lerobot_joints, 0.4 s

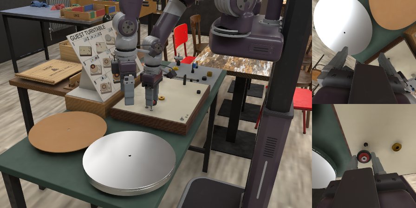R joints -57 64 34 45 -1 37 57, 329 218 98, 0 -1 -100, 0 -100 1, 43. L joints 41 39 16 109 1 16 -7, 332 425 212, 0 -1 -100, 57 -82 1, 94. Torso joints 887. Base. Camera -60 1171 608, 32 -83 -46, -93 -37 2
{"right_j1.pos": -56.8, "right_j2.pos": 63.7, "right_j3.pos": 34.2, "right_j4.pos": 44.9, "right_j5.pos": -0.8, "right_j6.pos": 37.3, "right_j7.pos": 57.5, "right_grip.pos": 46, "left_j1.pos": 41.0, "left_j2.pos": 39.3, "left_j3.pos": 16.0, "left_j4.pos": 108.8, "left_j5.pos": 1.2, "left_j6.pos": 15.9, "left_j7.pos": -7.1, "left_grip.pos": 100, "t1.pos": 887.5, "forward.pos": 0.0, "left.pos": 0.0, "turn_left.pos": 0.0}

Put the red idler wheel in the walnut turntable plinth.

{"right_j1.pos": -57.3, "right_j2.pos": 67.4, "right_j3.pos": 32.8, "right_j4.pos": 42.6, "right_j5.pos": -0.8, "right_j6.pos": 37.4, "right_j7.pos": 57.9, "right_grip.pos": 35, "left_j1.pos": 41.0, "left_j2.pos": 39.2, "left_j3.pos": 16.0, "left_j4.pos": 108.8, "left_j5.pos": 1.2, "left_j6.pos": 15.9, "left_j7.pos": -7.1, "left_grip.pos": 100, "t1.pos": 887.5, "forward.pos": 0.0, "left.pos": 0.1, "turn_left.pos": 0.0}
